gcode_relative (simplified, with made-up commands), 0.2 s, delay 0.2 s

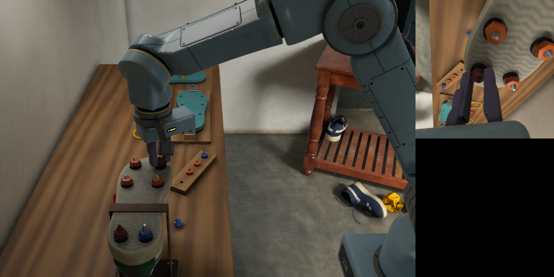R 588 -76 205, 0 0 -100, 85 53 0, 15. Camera 490 570 681, 0 -83 -55, -100 0 1

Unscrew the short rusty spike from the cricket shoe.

G91 G1 X-3.0 Y1.5 Z0.1 A-0.4 B0.0 C22.9 S0.0
